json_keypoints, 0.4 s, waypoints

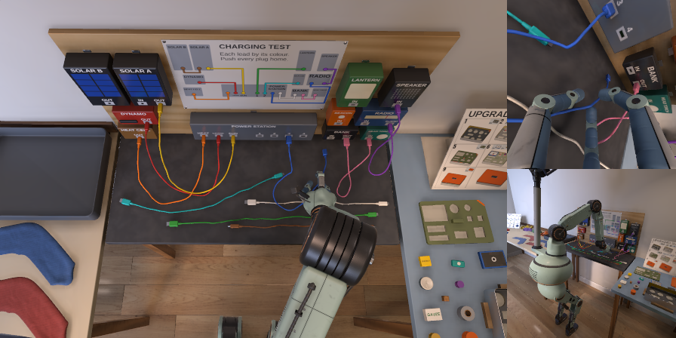R 554 -144 815, 81 0 -59, 29 -87 40, 25, tips 0 -21 146, 18 11 146, -18 10 146. Base. Camera 178 31 1877, 35 2 -94, 9 -100 1
{"arm": {"points": [457.0, -144.0, 885.4, 547.5, -124.3, 805.8, 560.6, -163.8, 823.9], "thumb": [0.0, -20.7, 146.4], "index": [18.1, 10.6, 146.2], "middle": [-17.8, 10.2, 146.2]}, "base": [0.0, 0.0, 0.000]}

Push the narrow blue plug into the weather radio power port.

{"arm": {"points": [541.3, -143.6, 879.0, 631.6, -122.8, 799.4, 645.2, -162.4, 817.5], "thumb": [0.0, -21.1, 146.3], "index": [18.4, 11.2, 146.1], "middle": [-18.0, 10.1, 146.4]}}
